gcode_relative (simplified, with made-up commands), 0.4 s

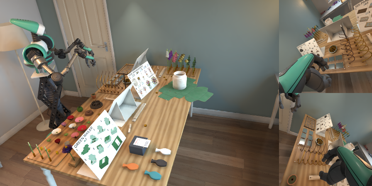R 472 -102 381, 1 0 -100, 85 52 1, 28, tips 15 25 124, 24 68 125, 6 68 126, -10 40 66, -22 39 60. L 449 216 367, 0 0 -100, -99 11 0, 28, tips 15 -25 124, 24 -68 126, 6 -69 125, -10 -40 66, -21 -39 60. Base. Camera 663 -2145 1152, 12 86 -50, 98 -19 -9

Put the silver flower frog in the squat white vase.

T1 G91 G1 X0.0 Y0.0 Z0.0 A0.0 B0.0 C0.0 S28.4
M100 (base) 76.2 98.0 -1.9
